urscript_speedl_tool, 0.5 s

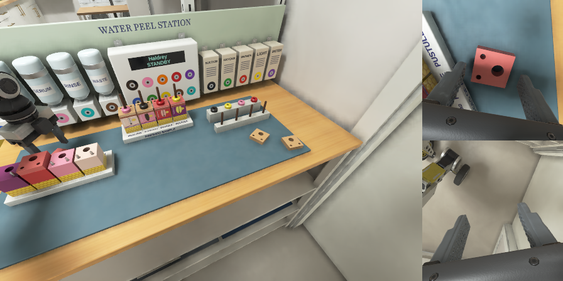R 318 191 138, 0 100 0, 60 0 80, 64. L -482 397 361, 0 100 0, 12 0 99, 68. Base. Head -3 45. Camera 445, 0 71 71, 100 0 0

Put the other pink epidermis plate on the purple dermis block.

speedl(in_tool([0.000, 0.000, 0.000, 0.00, 0.00, 0.00]), a=5) # right
rq_move(107) # right
speedl(in_tool([0.000, -0.002, 0.047, 0.00, -0.01, 0.01]), a=5) # left
rq_move(97) # left
set_base([0.000, 0.000, 0.000])
set_head([0.00, 0.00])
